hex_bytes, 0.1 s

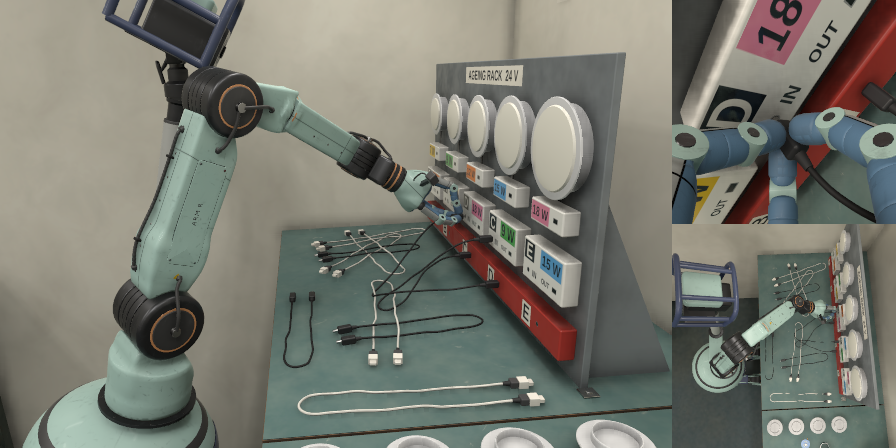R 252 312 1086, 84 54 4, -54 84 -3, 6, tips 0 -8 141, 11 6 143, -11 6 143. Base. Camera 1252, -1 29 96, 100 4 0

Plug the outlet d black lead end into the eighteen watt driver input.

8067F581B800800800EF6800800800800800800800800800800800800
